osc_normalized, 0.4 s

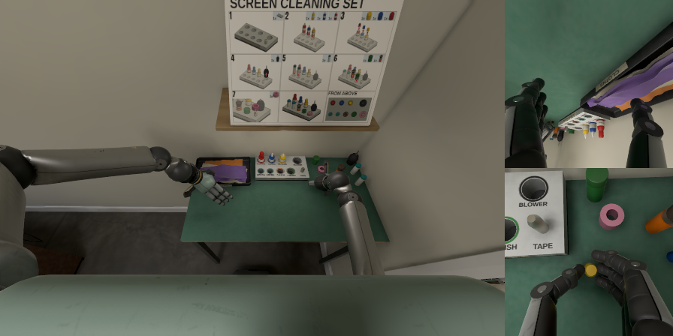R 576 -319 27, 49 -5 -87, 0 -100 5, 16, tips 0 -14 143, 23 13 145, 0 19 147, -23 16 145. L 517 150 94, 23 -39 -89, 85 52 -1, 126, tips 0 75 145, 23 -74 147, 0 -74 147, -23 -74 147. Base. Head 0 54. Camera 127 1 784, 58 0 -81, 0 -100 0

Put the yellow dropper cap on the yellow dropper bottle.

[0.001, 0.000, 0.088, 0.000, 0.000, 0.000, 0.98, 0.000, -0.045, 0.024, 0.000, 0.015, 0.006, 0.000, 0.030, 0.013, 0.000, 0.012, 0.006, 0.000, 0.000, 0.000, 0.000, 0.000, 0.000, -1.00, 0.000, 0.000, 0.000, 0.000, 0.000, 0.000, 0.000, 0.000, 0.000, 0.000, 0.000, 0.000, 0.000, 0.000, 0.000, 0.000, 0.000]
